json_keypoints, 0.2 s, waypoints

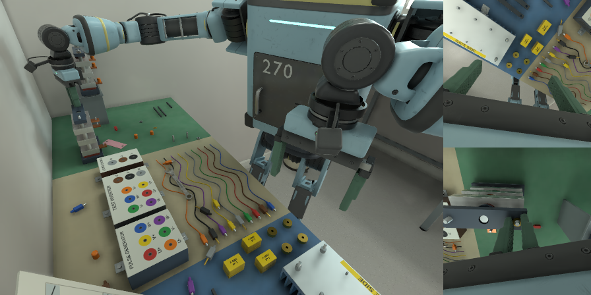R 437 -633 182, 0 0 -100, -9 -100 0, 14. L 393 180 267, 0 0 -100, 0 -100 0, 110. Base. Camera 712 235 529, -66 -50 -56, -63 78 4
{"right": {"points": [436.8, -633.1, 302.1, 438.4, -616.4, 182.1, 435.5, -650.0, 182.1]}, "left": {"points": [393.3, 179.6, 387.5, 393.3, 114.6, 267.5, 393.2, 244.6, 267.5]}, "base": [0.0, 0.0, 0.000]}

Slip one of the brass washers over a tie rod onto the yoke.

{"right": {"points": [436.9, -633.1, 300.0, 437.8, -623.2, 179.9, 436.1, -643.1, 180.0]}, "left": {"points": [393.1, 179.7, 387.8, 393.1, 114.7, 267.8, 393.0, 244.7, 267.8]}}
